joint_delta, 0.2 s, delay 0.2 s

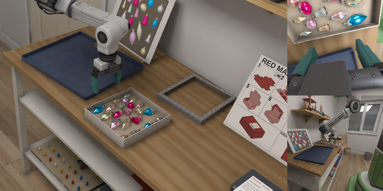R joints -39 52 106 111 -49 -91 14, 612 -177 90, 0 0 -100, -100 2 0, 94. Torso joints 549. Base. Camera -292 -1285 1087, 57 57 -59, 75 -66 9

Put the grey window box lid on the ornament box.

R488495504494503504493500 B500500500
